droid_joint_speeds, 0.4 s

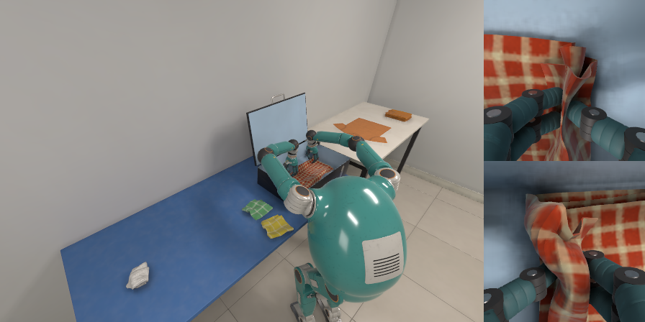R joints 119 43 -94 55 -88 84 12, 677 -207 38, 6 -24 -97, -90 -42 5, 1, tips 0 -13 145, 12 6 147, -12 6 147. L joints 122 38 -92 76 -76 76 86, 569 17 34, -2 -5 -100, 91 42 -4, 1, tips 0 10 144, 12 -8 147, -12 -8 145. Torso joints 368. Base. Camera -578 661 1011, 80 -21 -56, -26 -97 -1

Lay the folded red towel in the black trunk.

[-0.01, -0.04, 0.00, -0.07, 0.00, 0.00, -0.03, 1.00, 0.000, 0.000, 0.000, 0.000, 0.000, 0.000, 0.000, 0.000, 0.000, -0.01, -0.01, 0.00, -0.04, 0.00, 0.00, -0.03, 1.00, 0.000, 0.000, 0.000, 0.000, 0.000, 0.000, 0.000, 0.000, 0.000, 0.000, 0.000, 0.000, 0.000]
